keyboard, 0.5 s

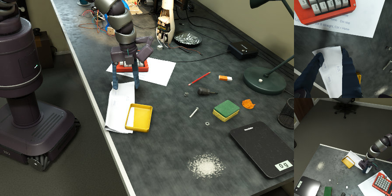R 5 690 896, 20 98 1, 98 -20 2, 76. Camera 713, 5 65 76, 100 -8 0

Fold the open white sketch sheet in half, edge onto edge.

> a22 f2 s1 l1 x26
